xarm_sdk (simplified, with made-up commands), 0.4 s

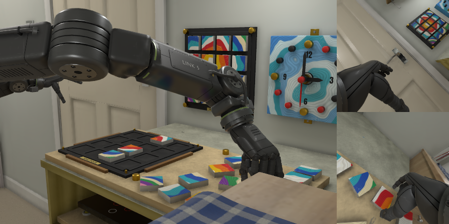R 564 -559 62, -1 2 -100, 12 -99 -3, 39, tips 13 4 105, 12 75 105, 5 37 62, -8 34 55, -18 33 50. L 500 379 130, 71 0 -71, -71 0 -71, 81, tips 13 10 103, 18 -89 104, 3 -90 105, -11 -90 102, -24 -88 86. Base. Camera 68 -1014 344, 52 83 -21, 84 -54 -1
right.set_servo_cartesian([564.2, -559.5, 61.7, -178.6, 0.4, 6.7])
right.set_gripper_position(415)
right.move_thumb(12.9, 3.7, 104.5)
right.move_index(12.4, 74.6, 105.1)
right.move_middle(5.3, 36.8, 62.3)
right.move_ring(-8.4, 33.9, 55.3)
right.move_little(-18.1, 32.9, 49.9)
left.set_servo_cartesian([499.6, 378.6, 130.1, -135.1, 0.2, -89.9])
left.set_gripper_position(850)
left.move_thumb(12.7, 10.3, 103.3)
left.move_index(17.7, -89.0, 104.2)
left.move_middle(3.3, -89.5, 105.2)
left.move_ring(-10.5, -90.1, 102.1)
left.move_little(-23.6, -87.9, 85.7)
base.move(0.0, 0.0, 0.0)

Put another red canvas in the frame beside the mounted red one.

right.set_servo_cartesian([567.5, -563.2, 54.6, -179.9, 0.0, 6.7])
right.move_thumb(12.8, 3.8, 104.6)
right.move_index(12.4, 74.7, 105.1)
right.move_middle(5.4, 36.7, 61.5)
right.move_ring(-8.5, 34.0, 55.4)
right.move_little(-17.7, 32.9, 49.0)
left.set_servo_cartesian([499.6, 378.6, 130.2, -135.1, 0.2, -89.9])
